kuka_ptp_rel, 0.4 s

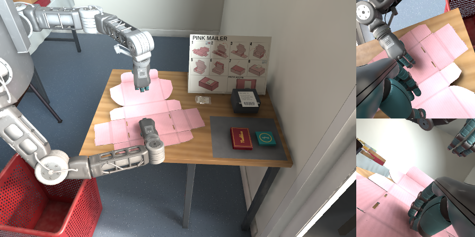R joints 26 28 -22 70 111 -84 -92, 514 -154 14, -4 64 -77, -5 77 64, 0, tips 17 45 121, 24 58 125, 6 59 126, -10 40 66. L joints 91 -10 -84 55 84 -106 -23, 509 -67 224, -6 75 -66, -3 66 75, 24, tips 15 -26 124, 21 -65 126, 4 -65 125, -12 -66 122. Torso joints 297. Base. Camera 489 -960 861, 16 70 -70, 98 -20 2

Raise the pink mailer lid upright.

R: PTP_REL {A1 0.06, A2 -0.21, A3 -0.09, A4 -0.36, A5 -0.07, A6 0.03, A7 -0.28}
R: GRIP(41.4)
R: SET_thumb({thumb_x 0.0, thumb_y -2.4, thumb_z 0.2})
L: PTP_REL {A1 -0.60, A2 5.90, A3 1.15, A4 7.61, A5 1.09, A6 3.11, A7 1.96}
L: GRIP(21.6)
L: SET_thumb({thumb_x 0.0, thumb_y -1.1, thumb_z -0.3})
SET_torso({t1 1.8})
